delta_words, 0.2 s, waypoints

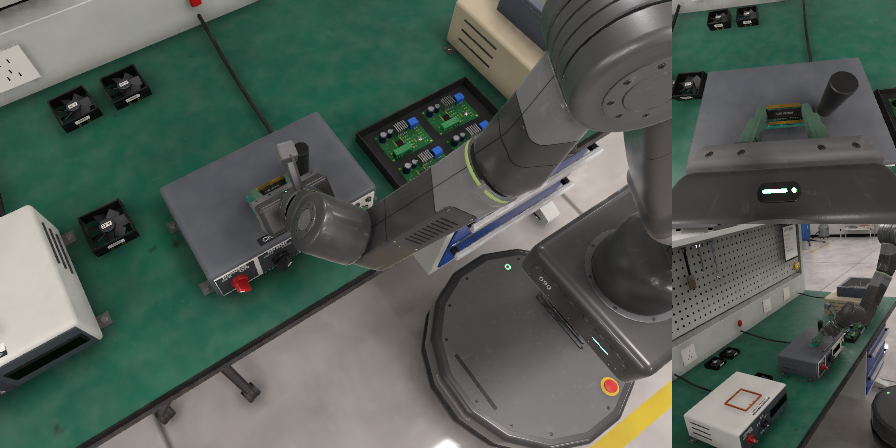R -98 681 411, -41 64 65, 84 0 54, 51. Camera 1586, 0 89 45, 100 -1 0

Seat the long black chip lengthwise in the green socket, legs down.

R down 3 tipaway 0 open 9
